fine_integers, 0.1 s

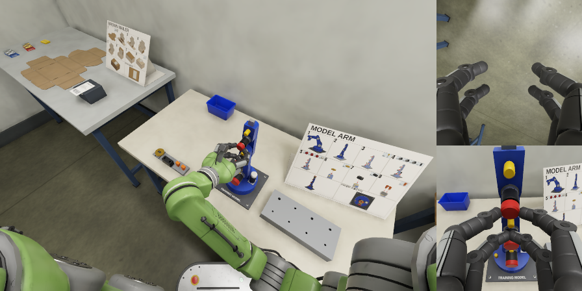R 450 -61 318, 75 -55 -37, -59 -81 0, 20, tips 19 -16 146, 18 19 146, -18 5 145, -18 -5 146. L 186 604 204, 0 -1 -100, -100 0 0, 58, tips 18 37 146, 18 -37 147, -18 -37 147, -18 37 147. Base. Head 0 52. Camera 106 2 799, 61 -1 -79, -1 -100 0
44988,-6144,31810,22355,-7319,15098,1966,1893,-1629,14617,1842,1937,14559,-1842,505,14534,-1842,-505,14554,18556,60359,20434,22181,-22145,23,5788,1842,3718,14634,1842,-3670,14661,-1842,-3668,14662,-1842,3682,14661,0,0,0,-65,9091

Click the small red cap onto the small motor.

45468,-6437,31754,22360,-7312,15100,413,1884,-109,14004,1742,-288,13652,-1842,-1529,13408,-1842,1548,13421,18556,60369,20432,22177,-22140,10,5825,1842,3734,14637,1842,-3695,14665,-1842,-3694,14665,-1842,3705,14665,6,0,0,-59,9092
